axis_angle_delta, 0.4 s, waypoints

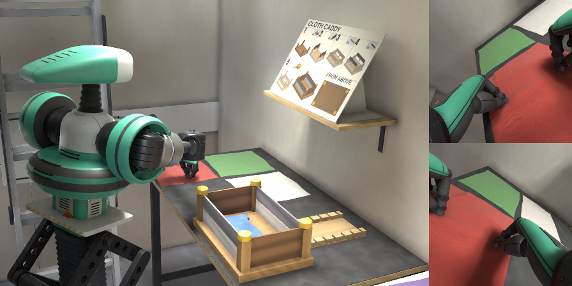R 602 83 815, 8 8 -99, 85 -53 3, 0, tips 15 52 123, 24 45 124, 7 54 125, -10 43 56, -22 42 51. L 688 223 816, -5 -9 -99, -85 53 -1, 0, tips 15 -50 124, 25 -47 125, 6 -50 125, -10 -43 56, -22 -42 51. Base. Camera -912 -1161 1660, 76 56 -34, 60 -80 2

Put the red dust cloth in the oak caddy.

right position: -0.4 0.2 0.6; rotation: 0.59 0.77 0.21 0.3; gripper: 0.6; thumb: 0.1 -2.2 0.2; index: 0.1 2.6 0.3; middle: 0.0 1.5 0.0; ring: 0.0 -0.2 0.6; little: 0.1 -0.3 0.5
left position: 0.2 0.2 0.7; gripper: 0.8; thumb: 0.0 2.4 0.2; index: 0.1 -2.2 0.2; middle: 0.1 -2.3 0.1; ring: 0.0 0.4 0.5; little: 0.1 0.3 0.5
base: 0.0 0.0 0.0
